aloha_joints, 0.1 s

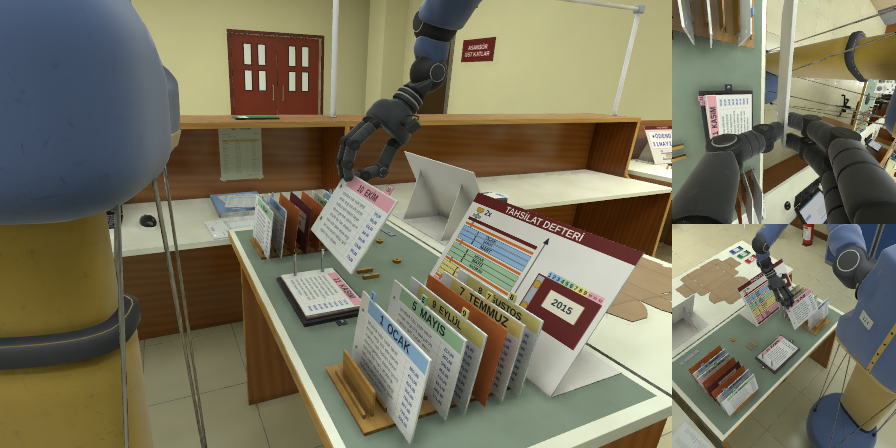R joints 51 119 -84 132 -59 34 -4, 187 -523 1145, -16 61 -78, -22 75 63, 0, tips 0 -10 176, 15 10 178, -15 10 178. Torso joints 923. Base. Camera -664 -379 1333, 94 -12 -33, -12 -99 3
[0.893, 2.080, -1.460, 2.309, -1.025, 0.592, -0.066, 0.00, 0.000, -0.010, 0.176, 0.015, 0.010, 0.178, -0.015, 0.010, 0.178, 0.923, 0.000, 0.000, 0.000]

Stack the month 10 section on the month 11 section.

[0.894, 1.950, -1.429, 2.196, -1.053, 0.720, -0.046, 0.00, 0.000, 0.011, 0.164, 0.015, -0.008, 0.169, -0.015, -0.009, 0.169, 0.921, 0.000, 0.000, 0.000]
